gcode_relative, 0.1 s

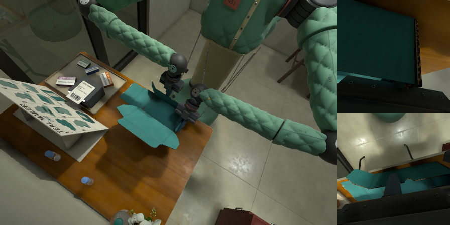R 503 -109 814, 14 -1 -99, 5 100 0, 0. L 624 27 780, 66 -4 -75, 5 100 0, 10. Base. Camera 966 65 1565, -44 -14 -89, -51 85 12

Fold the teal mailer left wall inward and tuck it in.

T2 G91 G1 X0.9 Y0.6 Z-1.1 A0.0 B0.0 C0.0 S9.1
